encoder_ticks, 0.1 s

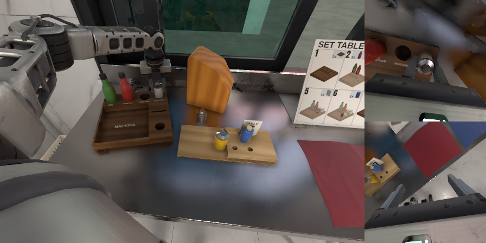R joints 131 72 -112 139 -92 82 -114, 365 -247 255, 43 0 -90, 0 -100 0, 110. L joints 87 54 -101 66 89 -74 53, 533 433 70, 7 7 -100, 66 -76 -1, 37. Torso joints 471. Base. Head 32 47. Camera 107 43 474, 58 37 -73, 54 -84 0
3542,2868,778,3629,1001,2982,751,110,3037,2667,899,2797,3059,1206,2655,37,471,0,0,2048,2416,2583

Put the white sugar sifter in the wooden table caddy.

3542,2867,778,3629,1001,2982,751,110,3036,2666,899,2796,3059,1208,2655,51,471,0,0,2048,2414,2582
